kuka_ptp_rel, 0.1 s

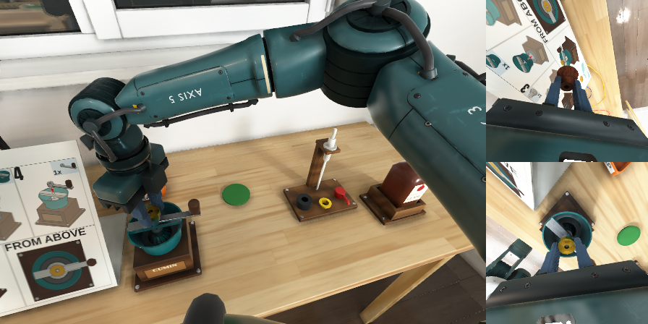R joints 109 -8 -106 81 -68 76 17, 390 119 156, 0 0 -100, 92 -40 0, 29. L joints 118 91 -94 125 -91 110 -92, 327 431 251, 13 21 -97, -84 54 0, 23. Torso joints 384. Base. Head -8 41. Camera 112 -12 501, 75 -10 -66, -14 -99 0

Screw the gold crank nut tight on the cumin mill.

R: PTP_REL {A1 1.25, A2 -0.22, A3 -1.37, A4 0.19, A5 1.64, A6 -1.44, A7 11.27}
R: GRIP(0.0)
L: GRIP(0.0)
